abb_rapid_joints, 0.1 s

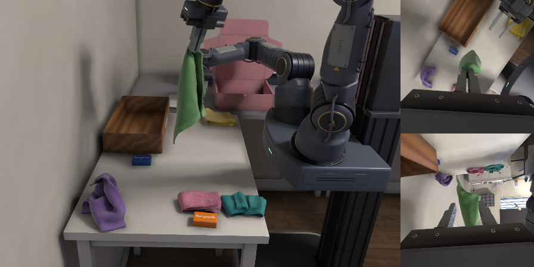R joints 72 71 82 113 -24 45 105, 423 -115 954, 12 95 -29, -99 12 0, 47. L joints -16 8 13 89 -13 73 -34, 433 87 1157, 25 -26 -93, -88 -46 -10, 4. Torso joints 479. Base. Camera 440 1113 1371, -3 -91 -42, -100 2 3
T_ROB_R: MoveAbsJ [72.4,71.1,82.4,113.2,-23.9,45.3,105.4], vmax, fine, tool0;
T_ROB_R: g_MoveTo 46.7;
T_ROB_L: MoveAbsJ [-16.4,8.3,13.2,89.0,-13.2,72.7,-33.7], vmax, fine, tool0;
T_ROB_L: g_MoveTo 4.1;
Set_torso [479.3];
Set_base [0.0,0.0,0.0];

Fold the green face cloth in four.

T_ROB_R: MoveAbsJ [73.5,70.9,81.9,115.4,-23.9,41.9,105.9], vmax, fine, tool0;
T_ROB_R: g_MoveTo 45.2;
T_ROB_L: MoveAbsJ [-17.9,8.9,12.6,88.5,-14.2,73.8,-22.8], vmax, fine, tool0;
T_ROB_L: g_MoveTo 0.0;
